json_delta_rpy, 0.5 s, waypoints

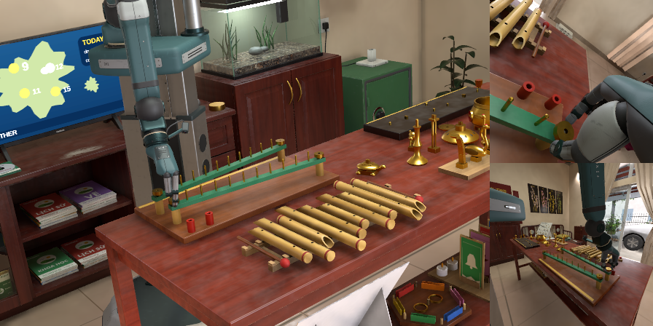R 486 308 871, 0 0 -100, 83 56 0, 17, tips 17 25 124, 15 69 125, 7 45 69. Base. Camera 1891 1069 1551, -87 -34 -36, -33 94 -10

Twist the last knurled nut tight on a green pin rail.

{"arm": {"position": {"x": 0.2, "y": -0.2, "z": 0.0}, "rotation": {"roll": 0.3, "pitch": 0.3, "yaw": -0.2}, "grip": 0.00, "thumb": {"thumb_x": -13.7, "thumb_y": 13.0, "thumb_z": -0.9}, "index": {"index_x": 13.1, "index_y": -12.6, "index_z": -1.4}, "middle": {"middle_x": 0.0, "middle_y": 0.0, "middle_z": -0.8}}, "base": {"forward": -0.2, "left": 0.0, "turn_left": 0.1}}
